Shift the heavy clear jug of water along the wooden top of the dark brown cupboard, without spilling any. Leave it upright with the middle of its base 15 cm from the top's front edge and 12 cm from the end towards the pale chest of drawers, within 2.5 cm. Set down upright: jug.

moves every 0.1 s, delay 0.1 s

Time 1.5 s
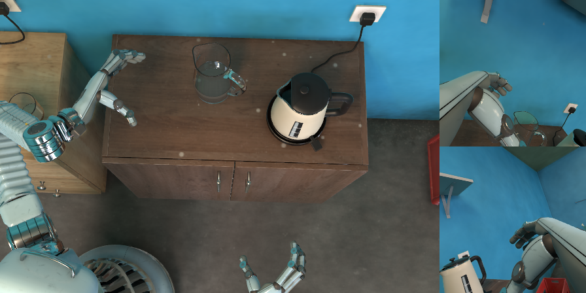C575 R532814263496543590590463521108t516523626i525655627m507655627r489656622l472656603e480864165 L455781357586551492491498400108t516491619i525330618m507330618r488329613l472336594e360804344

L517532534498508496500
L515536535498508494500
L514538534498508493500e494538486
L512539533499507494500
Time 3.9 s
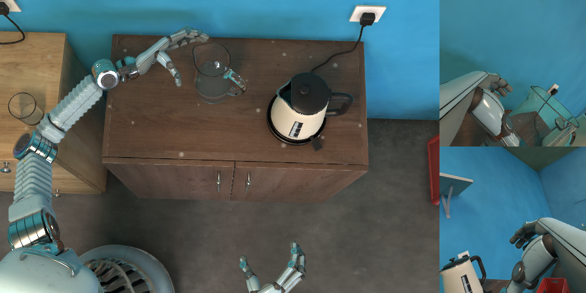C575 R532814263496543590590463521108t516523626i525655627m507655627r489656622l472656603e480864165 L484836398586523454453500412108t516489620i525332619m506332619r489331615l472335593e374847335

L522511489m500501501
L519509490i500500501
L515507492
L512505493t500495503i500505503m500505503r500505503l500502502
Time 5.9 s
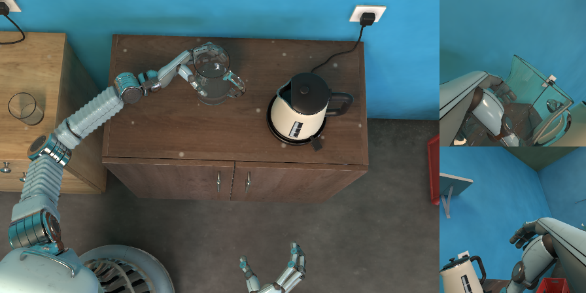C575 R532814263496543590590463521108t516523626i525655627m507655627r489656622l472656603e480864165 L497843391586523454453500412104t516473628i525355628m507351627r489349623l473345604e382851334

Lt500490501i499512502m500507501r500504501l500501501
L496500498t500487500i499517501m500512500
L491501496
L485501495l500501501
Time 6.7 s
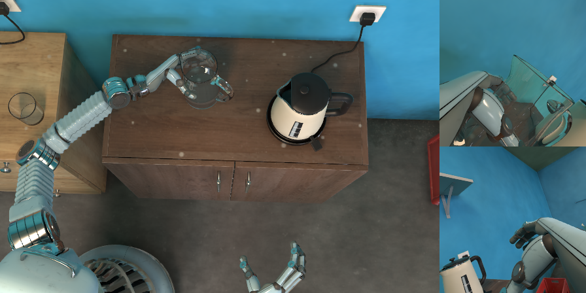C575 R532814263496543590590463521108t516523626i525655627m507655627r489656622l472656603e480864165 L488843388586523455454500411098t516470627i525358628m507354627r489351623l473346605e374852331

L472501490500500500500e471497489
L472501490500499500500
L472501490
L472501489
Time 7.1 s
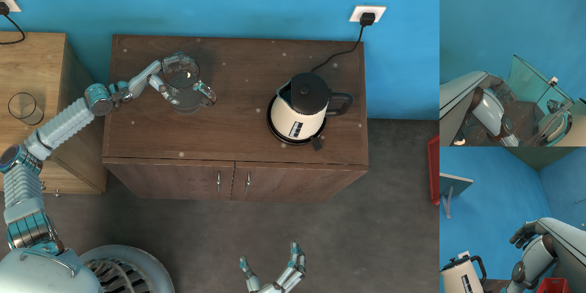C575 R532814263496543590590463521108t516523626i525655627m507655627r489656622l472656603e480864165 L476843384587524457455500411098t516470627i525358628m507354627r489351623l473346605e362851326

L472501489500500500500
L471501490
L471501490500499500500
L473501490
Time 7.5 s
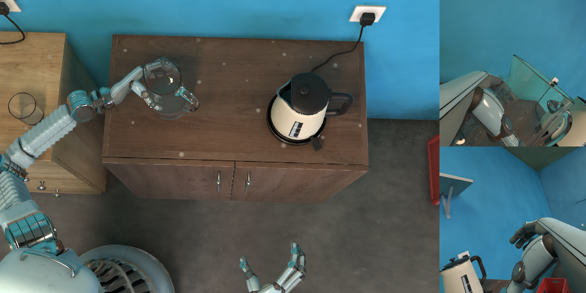C575 R532814263496543590590463521108t516523626i525655627m507655627r489656622l472656603e480864165 L463843379587524457456500410098t516470627i525358628m507354627r489351623l473346605e351850319

L475501491
L477501492
L480501493500500500500
L483501494
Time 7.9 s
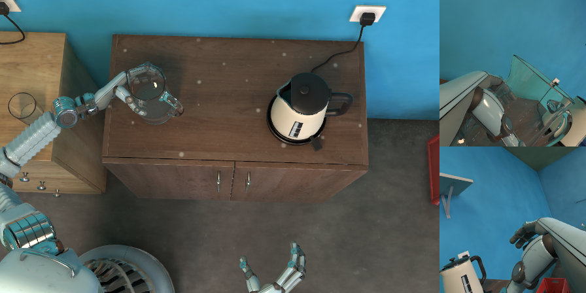C575 R532814263496543590590463521108t516523626i525655627m507655627r489656622l472656603e480864165 L453843376588524458457500410098t516470627i525358628m507354627r489351623l473347605e343849312

L486501495
L489501496
L492501497
L496501499500499500500
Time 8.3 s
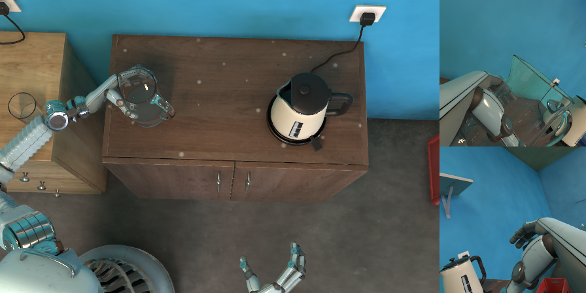C575 R532814263496543590590463521108t516523626i525655627m507655627r489656622l472656603e480864165 L448843374588524458457500410098t516470627i525358628m507354627r489351623l473347605e339849307

hold
hold
Lt500490501i499510501m499507501r500502500l500501501
Lt500497501i500503501m500502501r500501500l500501500
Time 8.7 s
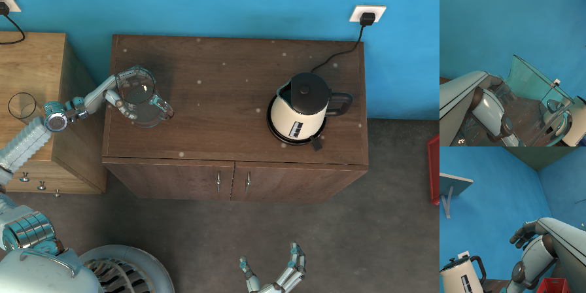C575 R532814263496543590590463521108t516523626i525655627m507655627r489656622l472656603e480864165 L447843374588524459458500409098t516471627i525358628m507354627r489351623l473347605e339849306

Lt500501500i500499500m500499500r500499500l500499499
Lt500502500i500497500m500497500r500497500l500498498
L500500500t500503500i500495500m500495500r500497500l500496497
Lt499512496i499483495m500482494r500484493l499489489
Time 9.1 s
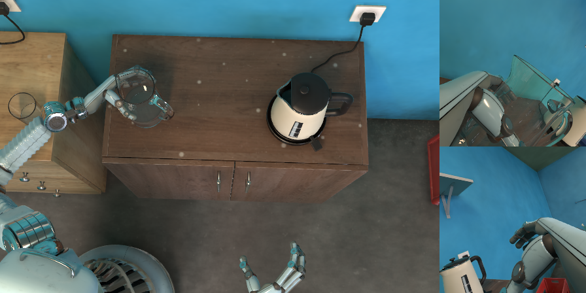C575 R532814263496543590590463521108t516523626i525655627m507655627r489656622l472656603e480864165 L447843374588524459458501409104t517473626i525355627m507351627r489349623l473347605e339849306

Lt500518491i500475490m500483493r500484493l498485483
Li500481491m500485492r500486492l499490489
L500500500r500493495l500496496
Ll500500501
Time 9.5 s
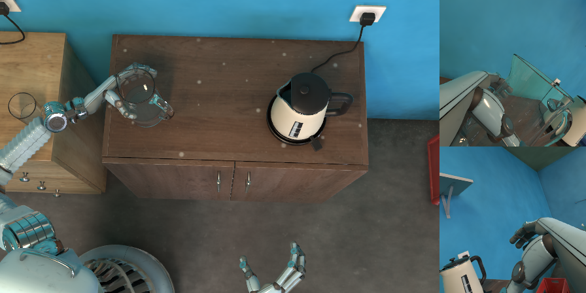C575 R532814263496543590590463521108t516523626i525655627m507655627r489656622l472656603e480864165 L447843373588524459458500409108t519470626i525330618m507332619r489332615l472332590e339849306

Lt498515492
hold
Lm499500500
L500500500
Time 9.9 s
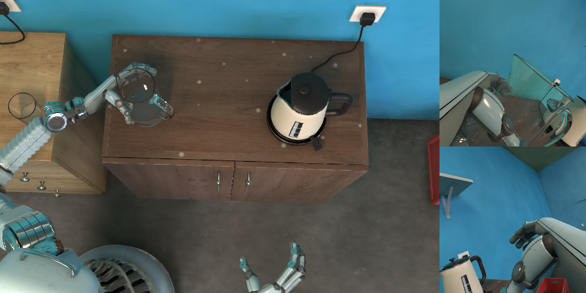C575 R532814263496543590590463521108t516523626i525655627m507655627r489656622l472656603e480864165 L447843374588524459458500409108t517490619i525329618m507330618r489329613l472333591e339849306

hold
L496497502
L492495503
L487493505
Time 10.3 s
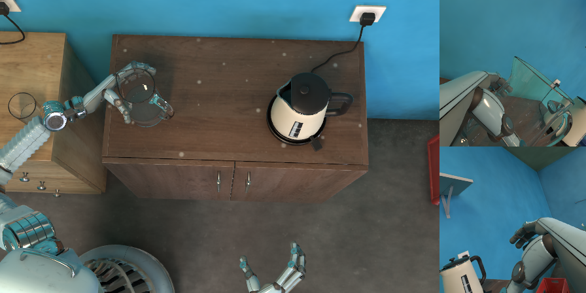C575 R532814263496543590590463521108t516523626i525655627m507655627r489656622l472656603e480864165 L446842374588524459458500409108t517490619i525329618m506330618r489329613l472333591e339849306

L484490507
L480487509
L476485510
L473483509
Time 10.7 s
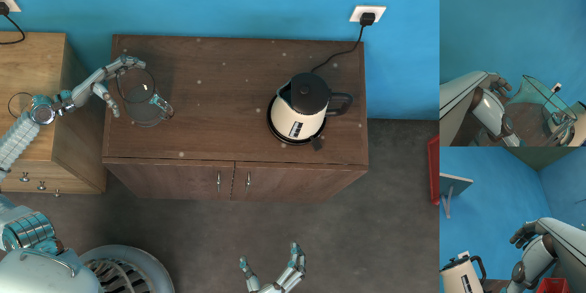C575 R532814263496543590590463521108t516523626i525655627m507655627r489656622l472656603e480864165 L438837378588524459458500409108t517490619i525329618m506330618r489329613l472333591e337847305

L472482508
L475484506
L479487503
L485490501
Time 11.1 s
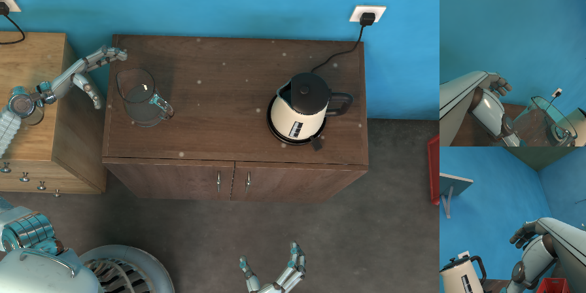C575 R532814263496543590590463521108t516523626i525655627m507655627r489656622l472656603e480864165 L426830381588524459458500409108t517490619i525329618m506330618r489329613l472333591e334844304

L490494500
L496497500
L499499499
hold
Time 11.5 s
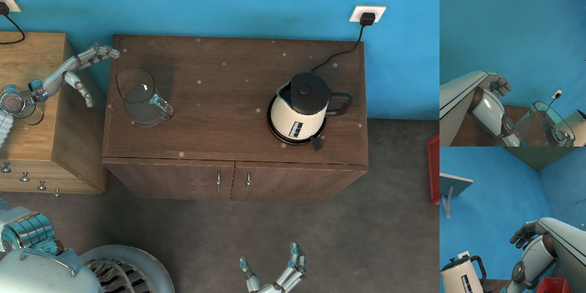C575 R532814263496543590590463521108t516523626i525655627m507655627r489656622l472656603e480864165 L423828381588524459458500409108t517490619i525329618m506330618r489329613l472333591e332843303

hold
hold
hold
hold
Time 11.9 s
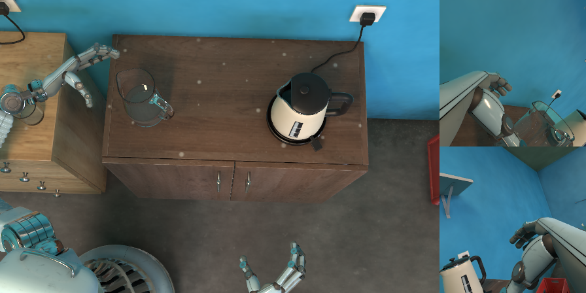C575 R532814263496543590590463521108t516523626i525655627m507655627r489656622l472656603e480864165 L423828381588524459458500409108t517490619i525329618m506330618r489329613l472333591e332843303

hold
hold
hold
hold
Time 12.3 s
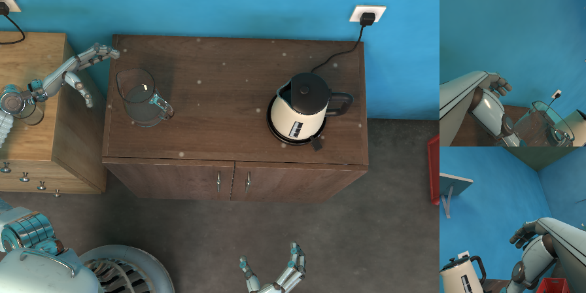C575 R532814263496543590590463521108t516523626i525655627m507655627r489656622l472656603e480864165 L423828381588524459458500409108t517490619i525329618m506330618r489329613l472333591e332843303

done
